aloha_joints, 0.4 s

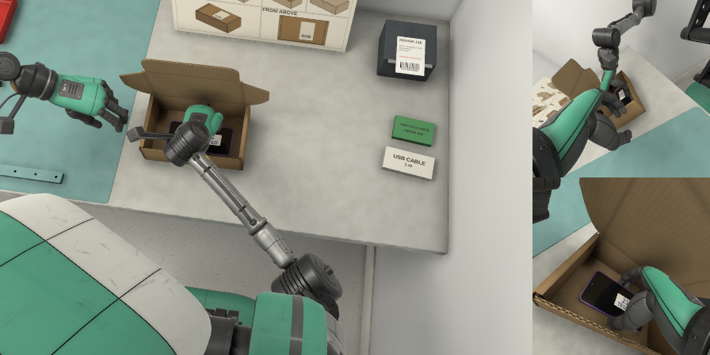R joints 29 9 -50 92 -3 -77 51, 493 19 817, 0 0 -100, 100 0 0, 65, tips 15 7 125, 23 87 126, 7 87 125, -10 42 56, -22 41 51. L joints 26 40 -19 92 90 -84 -71, 456 192 902, 3 -20 -98, -3 98 -20, 32, tips 15 -23 124, 24 -70 125, 6 -70 125, -10 -40 66, -22 -39 60. Torso joints 306. Base. Camera 49 -169 1829, 34 2 -94, 14 -99 3
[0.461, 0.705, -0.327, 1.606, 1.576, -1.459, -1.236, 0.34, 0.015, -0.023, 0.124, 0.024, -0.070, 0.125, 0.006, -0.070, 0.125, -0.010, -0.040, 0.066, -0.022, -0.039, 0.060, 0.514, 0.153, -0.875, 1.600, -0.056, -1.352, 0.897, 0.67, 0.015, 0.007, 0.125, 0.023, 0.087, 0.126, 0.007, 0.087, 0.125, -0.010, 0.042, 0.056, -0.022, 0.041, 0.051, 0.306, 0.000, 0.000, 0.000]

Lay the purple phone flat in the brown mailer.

[0.462, 0.704, -0.327, 1.605, 1.576, -1.460, -1.236, 0.34, 0.015, -0.023, 0.124, 0.023, -0.070, 0.125, 0.007, -0.070, 0.126, -0.010, -0.040, 0.066, -0.021, -0.039, 0.060, 0.514, 0.152, -0.875, 1.593, -0.053, -1.348, 0.896, 0.75, 0.015, 0.003, 0.125, 0.024, 0.090, 0.126, 0.006, 0.091, 0.125, -0.010, 0.041, 0.057, -0.021, 0.040, 0.052, 0.306, 0.000, 0.000, 0.000]
